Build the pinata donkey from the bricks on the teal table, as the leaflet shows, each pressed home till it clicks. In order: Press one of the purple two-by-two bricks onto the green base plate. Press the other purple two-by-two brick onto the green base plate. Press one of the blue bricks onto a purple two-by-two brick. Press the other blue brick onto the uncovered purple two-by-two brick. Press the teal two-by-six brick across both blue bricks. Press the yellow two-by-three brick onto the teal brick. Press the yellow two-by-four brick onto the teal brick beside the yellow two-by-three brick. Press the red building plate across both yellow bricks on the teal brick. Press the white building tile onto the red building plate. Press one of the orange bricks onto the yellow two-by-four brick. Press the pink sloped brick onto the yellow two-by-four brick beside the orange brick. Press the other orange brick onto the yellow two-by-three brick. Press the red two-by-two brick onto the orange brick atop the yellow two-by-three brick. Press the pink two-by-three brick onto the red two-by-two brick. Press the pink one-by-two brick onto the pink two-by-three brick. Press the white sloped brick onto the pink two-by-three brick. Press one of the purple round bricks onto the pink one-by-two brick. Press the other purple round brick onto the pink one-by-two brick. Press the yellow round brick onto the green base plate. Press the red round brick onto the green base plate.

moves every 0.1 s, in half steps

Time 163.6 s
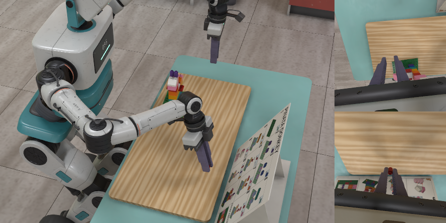C541 R533820545526596487546500589014e452758517 L545786650500600500476500403024e500720711

R408474575501494503500
R412484589501494504500
R418488597501492503500
R426492604501492503500
R432494610501492503500
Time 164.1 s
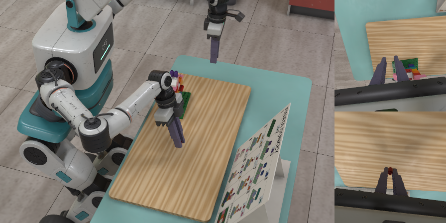C541 R511816570526596489540500592014e450755515 L545786650500600500476500403024e500720711

R439496615501492503500
R445498617500492500500e563484552
R451498619500492500500e571480567
R454500620501492503500
R463502620501492503500
